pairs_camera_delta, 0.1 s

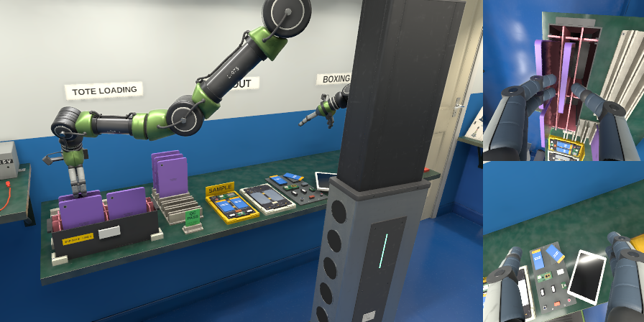R 350 -174 1611, -23 47 85, 96 -1 27, 126, tips 0 -75 146, 12 74 147, -12 74 147. L -520 96 1098, 5 97 23, -47 -18 87, 23, tips 0 21 145, 12 -20 147, -12 -19 146. Base. Camera 1542, 3 -93 -37

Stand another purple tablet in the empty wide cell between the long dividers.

R: position x=+0 y=+0 z=+0 | L: position x=+0 y=-9 z=-3 grip=+1 thumb thumb_x=+0 thumb_y=+0 thumb_z=+0 index index_x=+0 index_y=+0 index_z=+0 middle middle_x=+0 middle_y=+0 middle_z=+0 | base forward=+0 left=+0 turn_left=+0.0
